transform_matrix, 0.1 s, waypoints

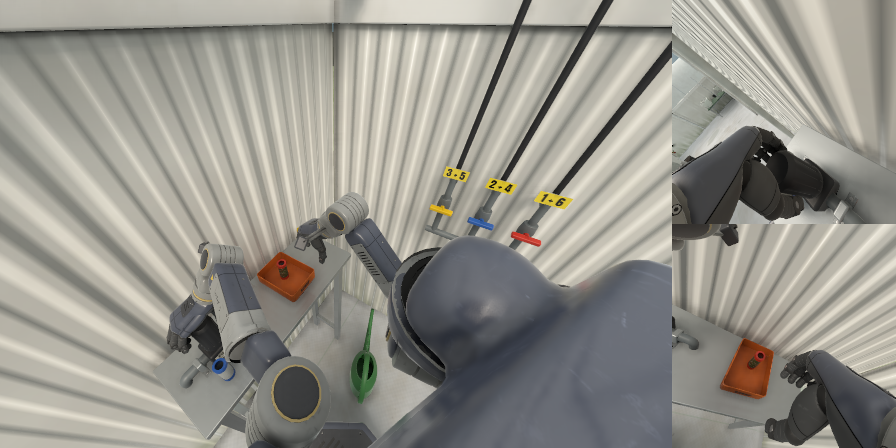R 440 -309 224, 0 0 -100, 100 -1 0, 60, tips 15 9 124, 21 84 125, 4 84 125, -13 84 122, -28 87 109. L 503 12 142, 0 0 -100, -18 -98 0, 63, tips 15 -8 125, 21 -85 126, 4 -86 125, -13 -85 122, -27 -87 109. Base. Camera 92 -61 722, 53 -52 -68, -70 -71 0
right matrix: 0.011 1.000 0.000 0.440 1.000 -0.011 0.001 -0.309 0.001 0.000 -1.000 0.224; gripper: 0.060; thumb: 0.015 0.009 0.124; index: 0.021 0.084 0.125; middle: 0.004 0.084 0.125; ring: -0.013 0.084 0.122; little: -0.028 0.087 0.109
left matrix: 0.984 -0.176 -0.002 0.503 -0.176 -0.984 -0.003 0.012 -0.001 0.003 -1.000 0.142; gripper: 0.063; thumb: 0.015 -0.008 0.125; index: 0.021 -0.085 0.126; middle: 0.004 -0.086 0.125; ring: -0.013 -0.085 0.122; little: -0.027 -0.087 0.109
base: 0.000 0.000 0.000

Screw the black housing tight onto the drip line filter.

right matrix: 0.011 1.000 -0.001 0.440 1.000 -0.011 0.001 -0.309 0.001 -0.001 -1.000 0.224; index: 0.021 0.085 0.125; middle: 0.004 0.085 0.125; ring: -0.013 0.085 0.122
left matrix: 0.998 0.069 -0.003 0.503 0.069 -0.998 -0.002 0.013 -0.003 0.002 -1.000 0.142; thumb: 0.015 -0.007 0.125; index: 0.022 -0.086 0.126; ring: -0.013 -0.086 0.122
